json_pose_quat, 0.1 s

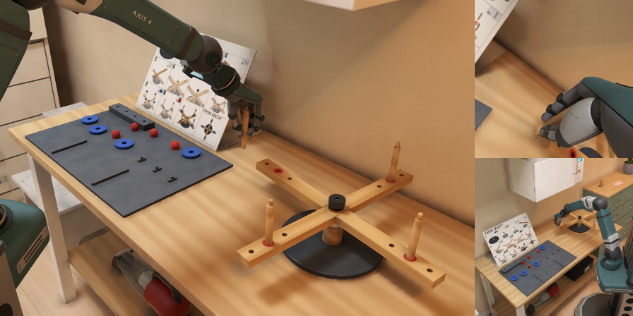R 451 -445 154, 0 0 -100, 64 -77 0, 6, tips 15 37 124, 24 56 126, 7 59 125. Base. Camera -559 -531 655, 87 9 -49, 11 -99 1
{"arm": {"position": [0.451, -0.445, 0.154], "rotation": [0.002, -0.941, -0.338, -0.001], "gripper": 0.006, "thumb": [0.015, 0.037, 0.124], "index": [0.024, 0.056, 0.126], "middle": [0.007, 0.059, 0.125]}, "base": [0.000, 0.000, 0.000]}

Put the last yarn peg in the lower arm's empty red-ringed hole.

{"arm": {"position": [0.416, -0.488, 0.156], "rotation": [0.002, -0.955, -0.297, -0.001], "gripper": 0.000, "thumb": [0.016, 0.043, 0.122], "index": [0.024, 0.053, 0.124], "middle": [0.007, 0.056, 0.124]}}
